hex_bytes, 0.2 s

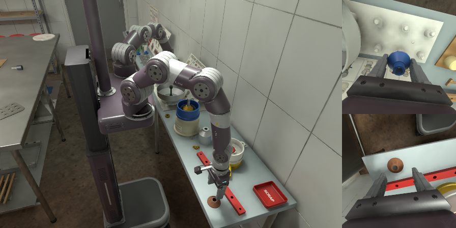R 200 811 579, 0 100 -1, -29 1 96, 69. L -10 788 1560, 0 100 1, -29 -1 96, 59. Base. Camera 1688, 1 58 81, 100 -1 0

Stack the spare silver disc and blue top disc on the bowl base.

7659BC6E07F380A80038180A70564F8008008007A7800800800
